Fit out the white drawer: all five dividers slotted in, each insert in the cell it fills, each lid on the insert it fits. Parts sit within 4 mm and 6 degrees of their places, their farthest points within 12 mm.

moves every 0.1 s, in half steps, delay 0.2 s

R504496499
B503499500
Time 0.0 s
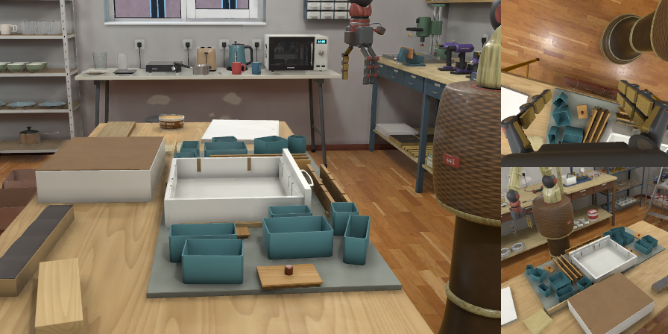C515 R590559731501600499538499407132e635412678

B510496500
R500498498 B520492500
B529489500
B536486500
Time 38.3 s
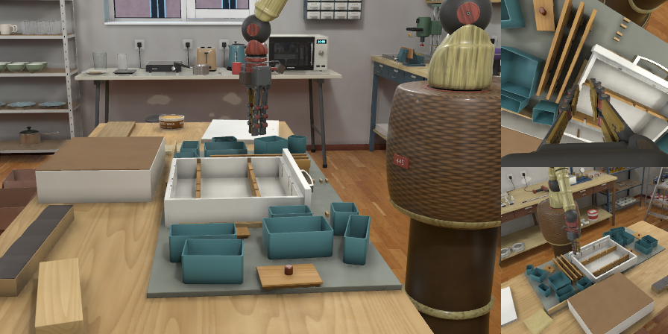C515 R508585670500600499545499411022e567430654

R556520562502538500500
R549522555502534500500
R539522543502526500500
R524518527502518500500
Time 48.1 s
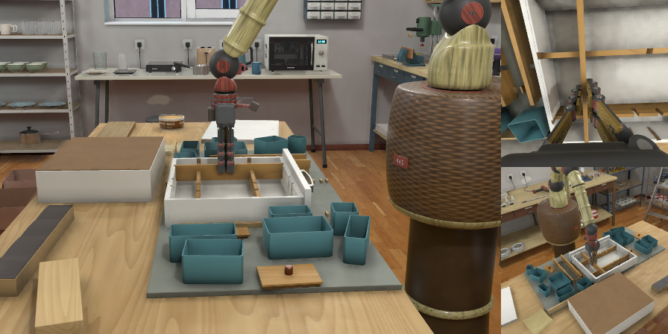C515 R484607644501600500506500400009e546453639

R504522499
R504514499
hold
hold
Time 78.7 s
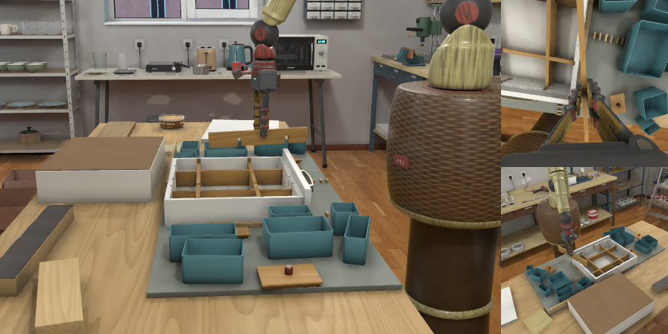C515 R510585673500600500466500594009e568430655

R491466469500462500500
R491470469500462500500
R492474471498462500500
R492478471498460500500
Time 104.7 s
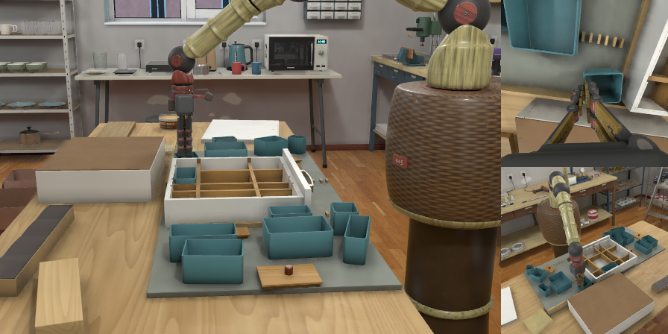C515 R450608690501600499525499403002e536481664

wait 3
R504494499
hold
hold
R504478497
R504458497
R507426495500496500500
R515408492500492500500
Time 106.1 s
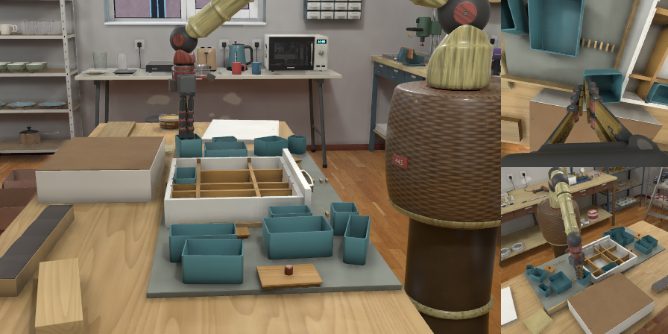C515 R454588688500600500534500406002e542460661

R553468466498462498500
R551478466498462498500
R553484466500462498500
R553488466500462498500
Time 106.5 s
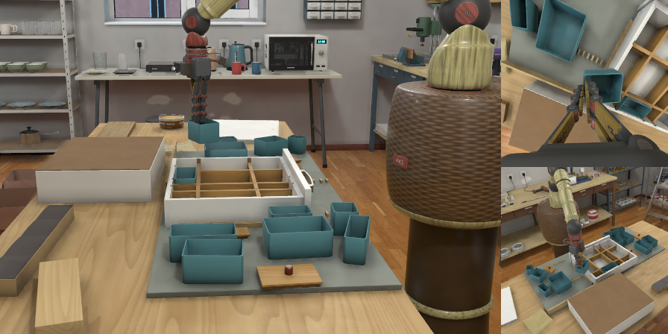C515 R464579681500600499557499418002e549448658

R555490465500462498500
R553494466500462500500
R553500466500462500500
R553502466500462498500
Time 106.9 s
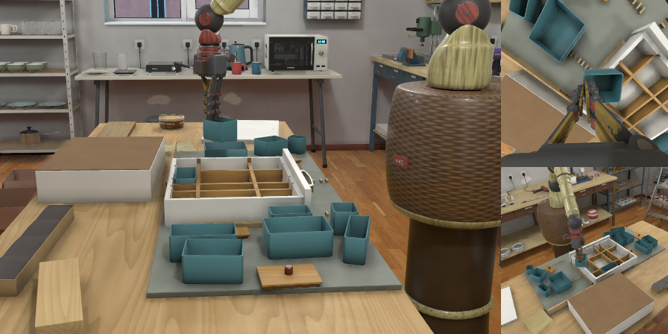C515 R475577675501600499577499437002e555440654

R551504466500462498500
R552506468500462498500
R554510468498462498500
R553512466498462498500
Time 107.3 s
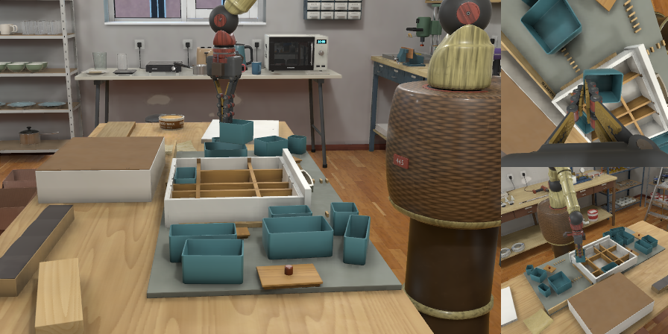C515 R485579668501600500592499460002e559435650

R553516466500462500500
R551518466500464500500
R548520468500466498500
R539520474500472498500
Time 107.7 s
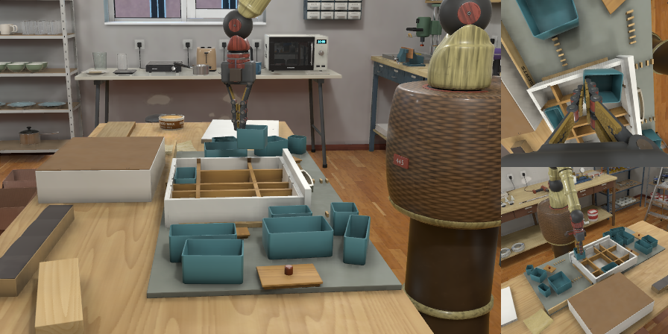C515 R496582661501600500599499487002e563432647

R530520481500480498500
R521516489498488500500
R511508494498494500500
R506500499500498500500
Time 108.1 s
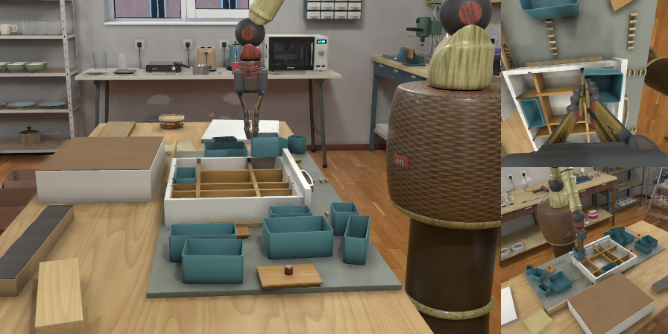C515 R503587656503600500600497505002e563433646

hold
hold
hold
hold
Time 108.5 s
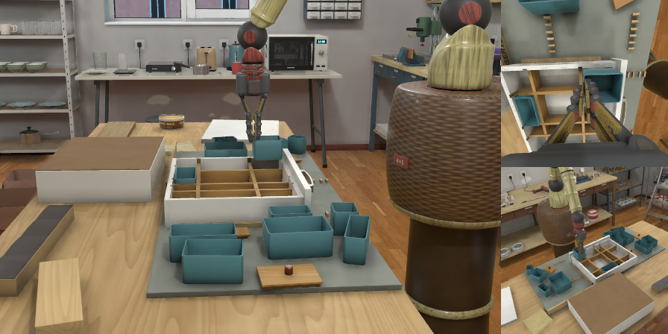C515 R503588656502600500600498507002e563433646

hold
R500502498500500502500
R497508496
R499518496500500502500
R502524500
R504526501
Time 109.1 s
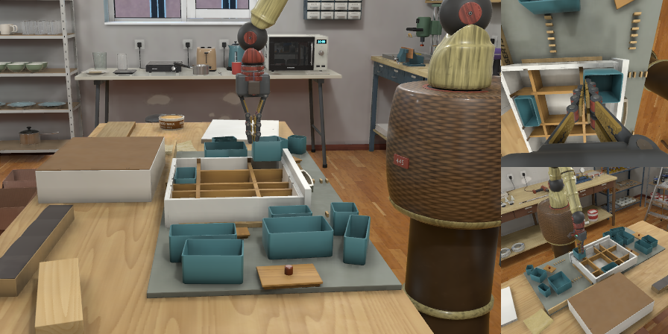C515 R503590655502600500600498507002e562435646

R504522501
R504512499
hold
hold
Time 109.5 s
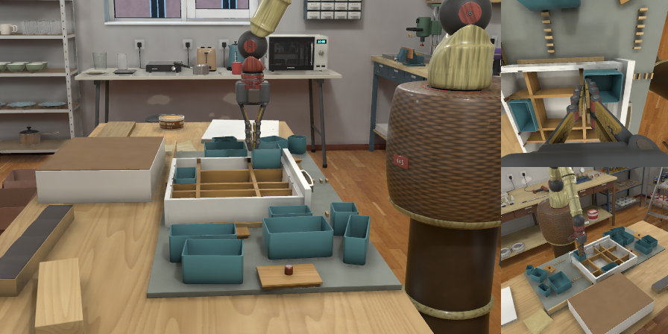C515 R503596656501600500600499507002e559438646

hold
R502508500
R502522500
R504536499
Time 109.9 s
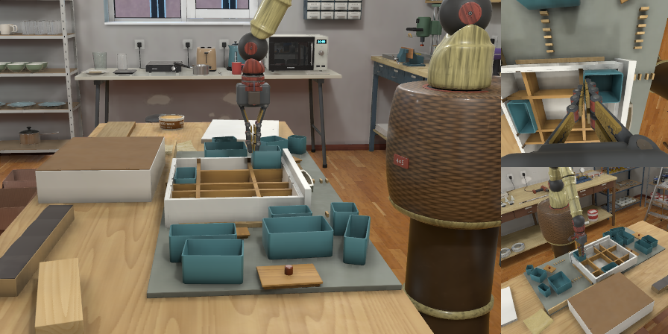C515 R503596656501600500600499507002e559439646

R502536498
R504530497
R502518500
R504506499
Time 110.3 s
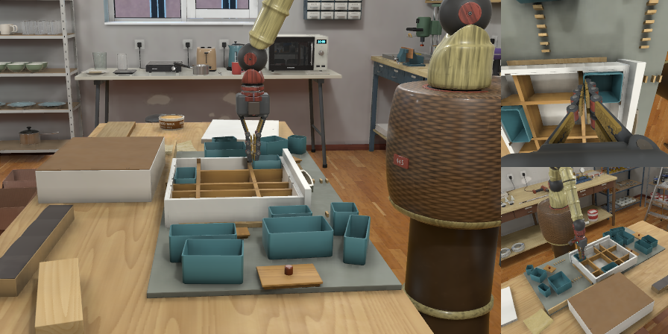C515 R503604656502600500600499507002e555444647

hold
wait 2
R502498500500500500510
R502498500500500500505
hold
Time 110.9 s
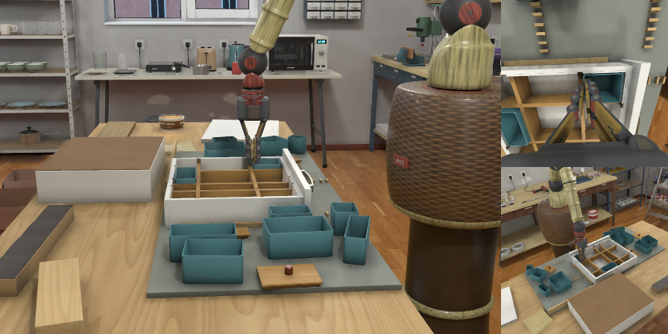C515 R503605656501600500600499507002e555445647

hold
hold
hold
R504494497
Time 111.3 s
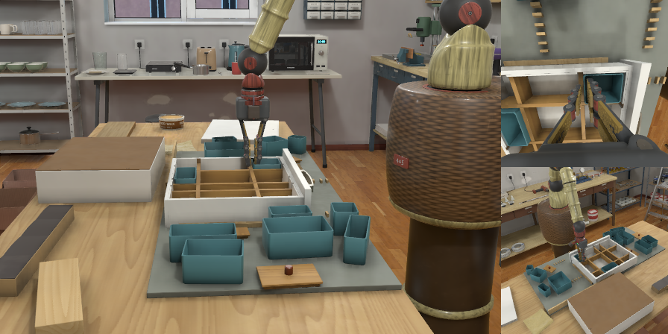C515 R503606656501600500600499507011e555445647

R504480497
R505462503500502500505
R516452526500506502500
R530454552500510500500
R542468577500514500500
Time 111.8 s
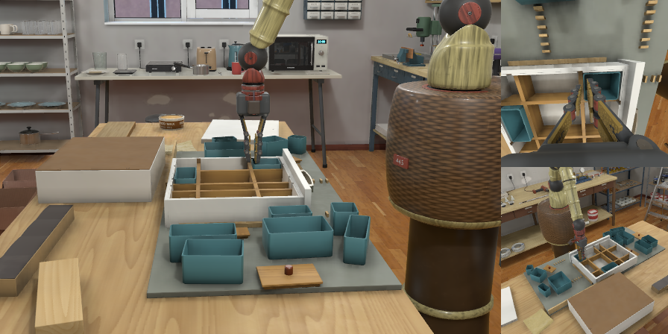C515 R504600657501600500600499505011e558440648

R548482592500516500500
R554492599502518500500
R552492599502518500500
R553494597502518500500
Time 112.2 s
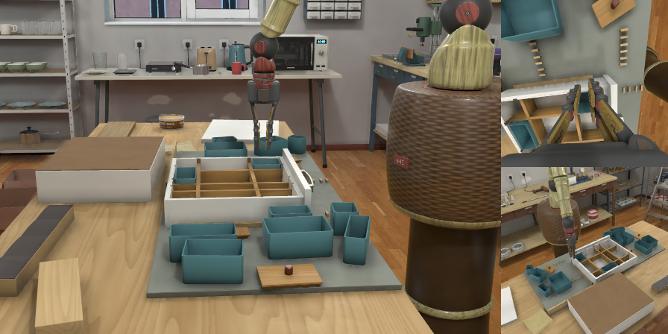C515 R513596675500600499600500494016e565436658

R555494597502518500500
R556494599502518500500
R554496599502518500500
R552498599502520500500
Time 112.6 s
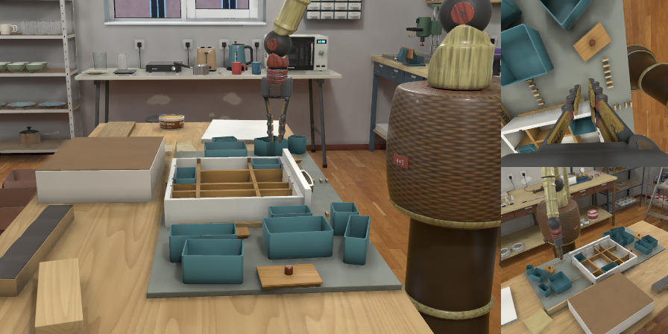C515 R524595696500600499598500481016e571435670

R552498599502518498500
R552498599502518498500
R554500599502518500500
R554504599502518500500
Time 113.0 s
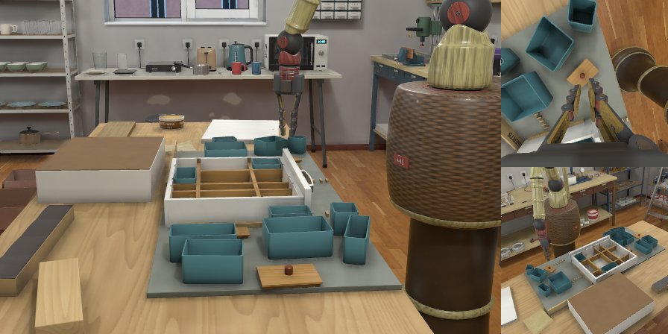C515 R535595716501600499595499468016e577436682

R553504597502518500500
R548506588502518500500
R540508577504514499500
R529512554504510499500
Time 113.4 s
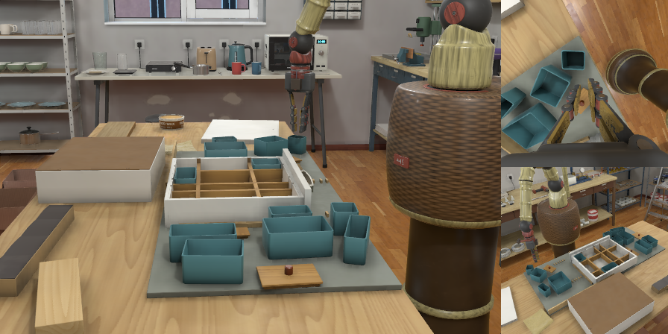C515 R545597736500600499590499456016e584439693

R517512532502506500500
R508506513502504500500
hold
hold
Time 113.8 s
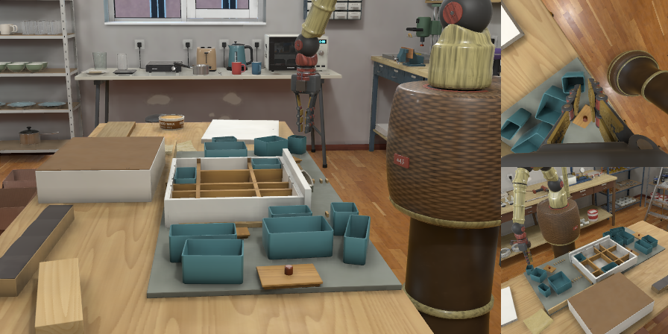C515 R549600744500600500587500451016e586443698

hold
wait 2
R502498500
hold
R502498498
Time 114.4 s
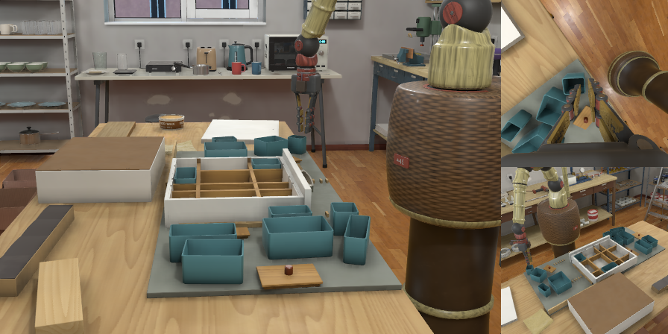C515 R549600744500600500587500451016e586443698

hold
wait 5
R504504497498500500500
R503514495
R503524495
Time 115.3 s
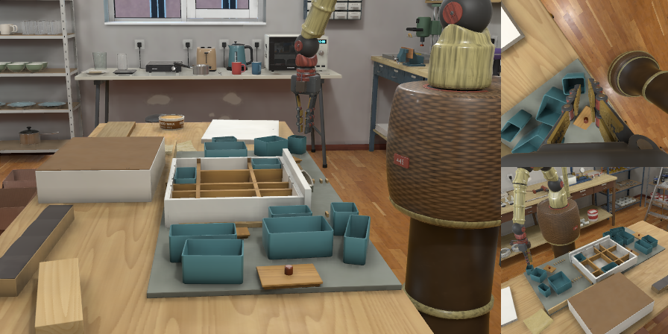C515 R549600744500600500587500451016e585443698

R502526498500500500500
R502522500
R502514500
R502504500
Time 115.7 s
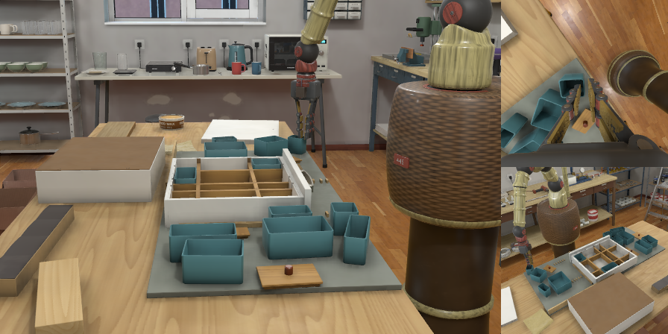C515 R549606744501600499587499451016e584447700

hold
hold
R502498498500500500484
hold
R502496500
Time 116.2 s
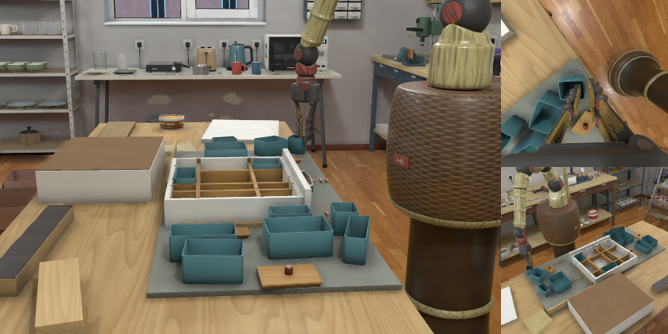C515 R549607744501600499587499451016e583448701

hold
hold
hold
hold
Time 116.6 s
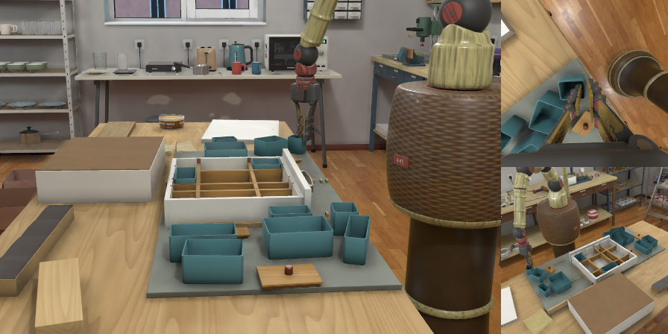C515 R549607744501600499587499451005e583448701

hold
hold
hold
hold
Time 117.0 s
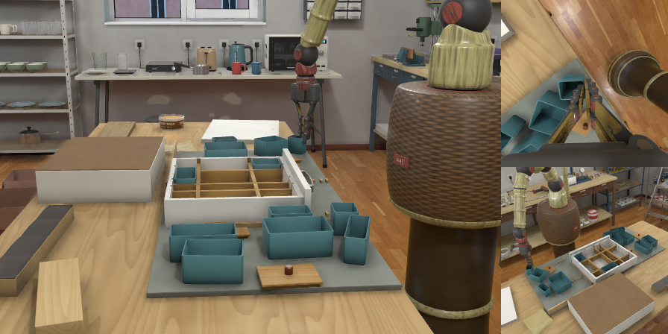C515 R549607744501600499587499451002e583448701

hold
R502478498
R502456498
R502424498500498500500
R498404490500496500500
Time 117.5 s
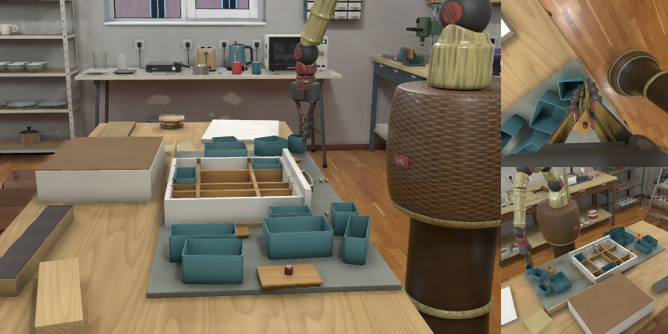C515 R549603744501600499587499451002e584445699

R485398468500494500500
R471410444498490500500
R456430424498488498500
R448446413500488500500
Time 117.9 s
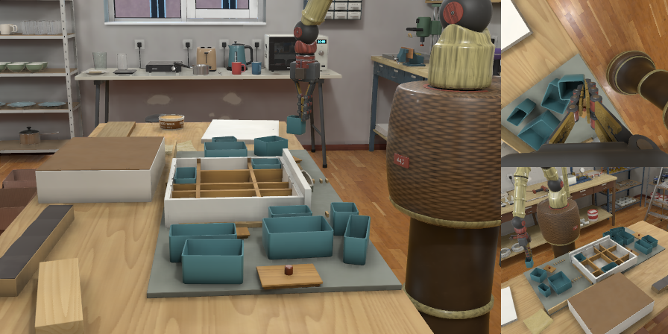C515 R546585738500600500589500455002e588432689

R445462405500490500500
R444472401498490500500
R444480401498488500500
R444484401498488502500
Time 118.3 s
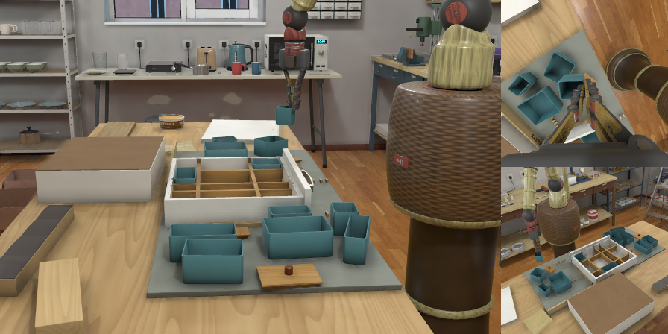C515 R534576719501600500592499462002e585425677

R444488399498488502500
R444492397498488500500
R442494398498488500500
R442496400498490502500
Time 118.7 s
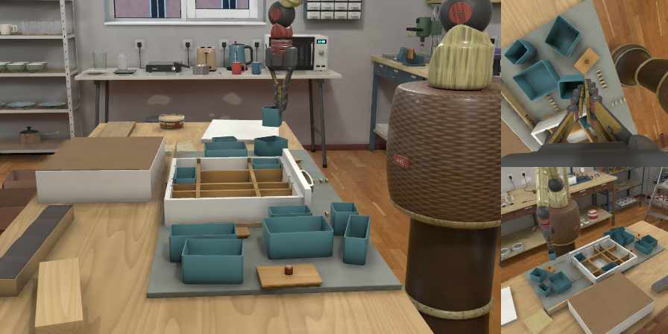C515 R522574699501600500595499470002e580423666

R442500400498490502500
R444502399498488502500
R444504397498488500500
R442504400498490500500
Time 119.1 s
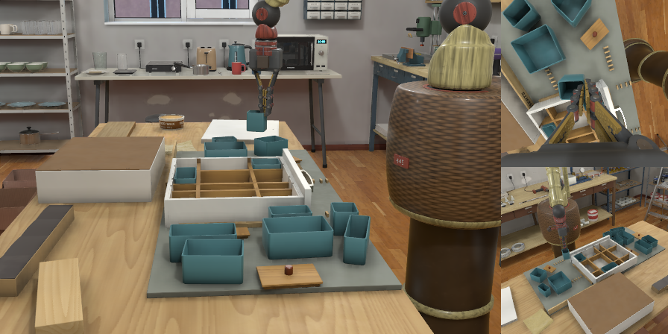C515 R510574678501600501597499477002e574424655

R442506400498490502500
R444508399498488502500
R444508399498488502500
R442510400498488502500
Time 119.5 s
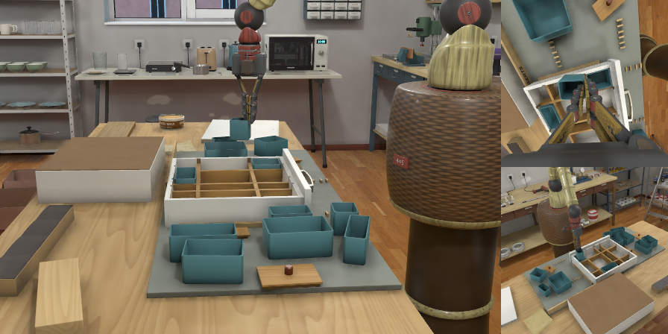C515 R497576658501600500599499485002e566428645

R442512400498490502500
R444514399498490500500
R444514399498488500500
R444516401498488502500
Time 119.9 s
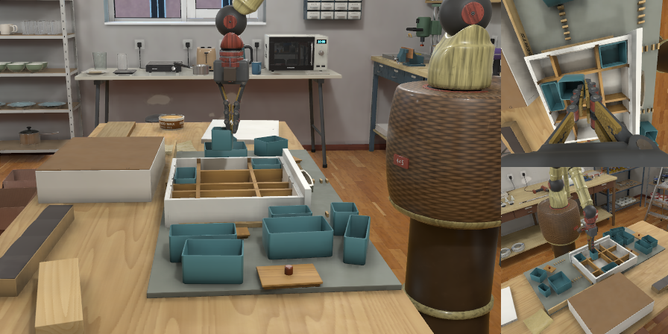C515 R485579637501600500600499493002e559434635

R444518401498490502500
R445518403498490502500
R450520413498490502500
R458520423498490502500
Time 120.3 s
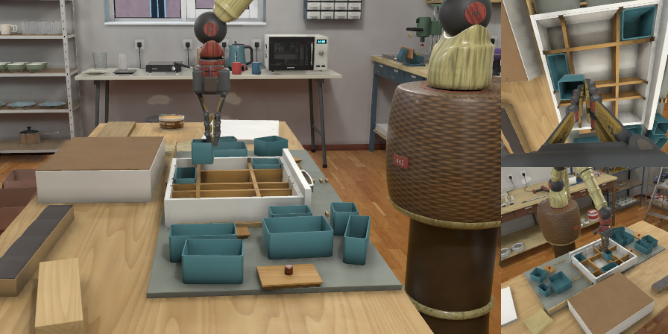C515 R473583617502600500600498501002e551443624

R471518446
R483514466498496502500
R494506487
hold
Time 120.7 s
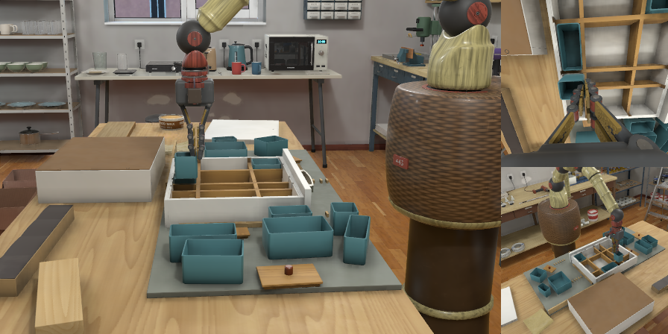C515 R466588605501600500600499506002e546451618

hold
hold
hold
hold
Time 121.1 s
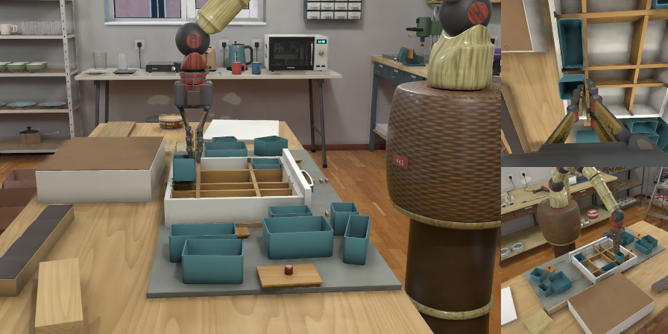C515 R465588604500600499600500506002e546451618

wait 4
R502496502
hold
hold
hold
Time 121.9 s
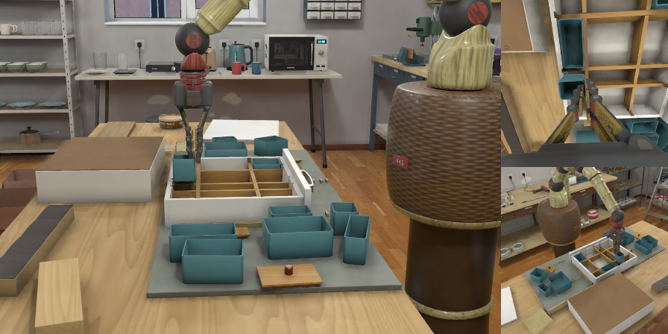C515 R465588605501600499600500506002e546451618

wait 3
R504498501
R504502501502500500500
R504514501
R502524500
R502528500
R500522500
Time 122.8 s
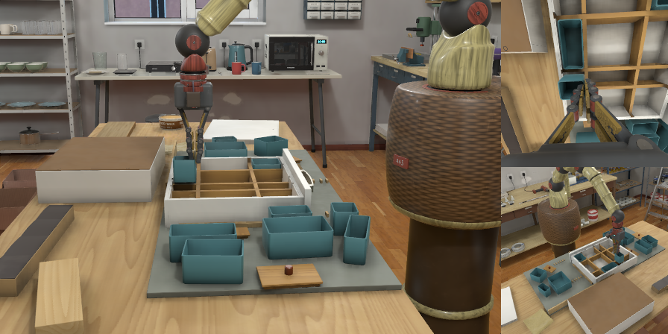C515 R466591605501600500600499506002e545453617

R502510500
hold
R502494500
hold
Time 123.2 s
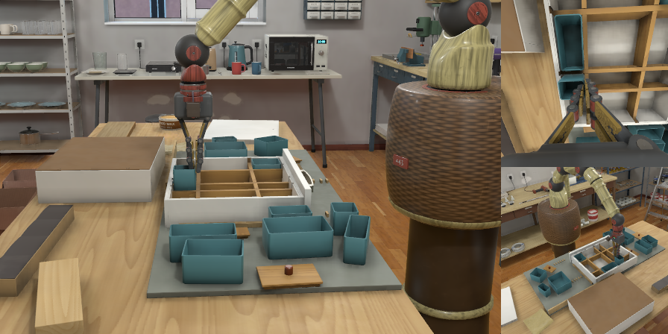C515 R465595605501600500600499506002e544455617

hold
hold
R500510502
R500522502
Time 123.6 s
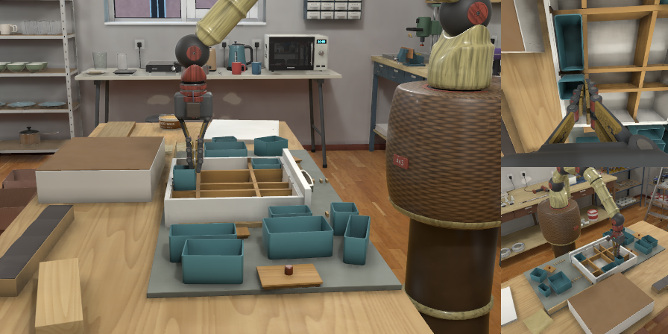C515 R465595605501600500600499506002e544456617

R502534502
R502536502
R502530502500500502500
R502518500
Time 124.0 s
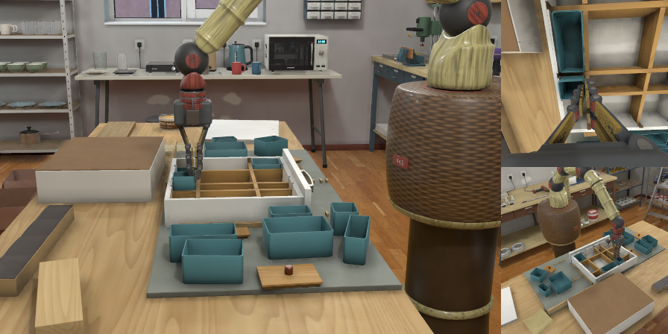C515 R465602605501600500600499506002e542460617

R504506499
R504500499
hold
hold
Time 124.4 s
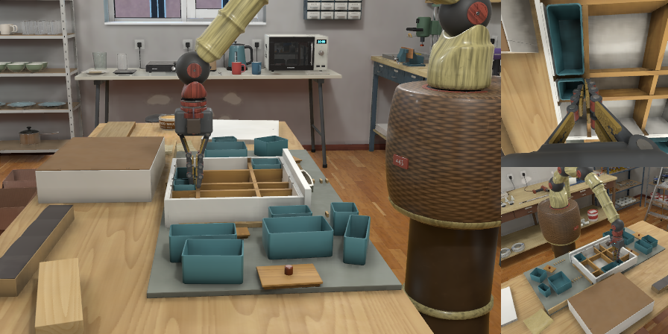C515 R465605605500600500600500506002e541462617

R502496500500500500510
R502496500500500500505
hold
hold
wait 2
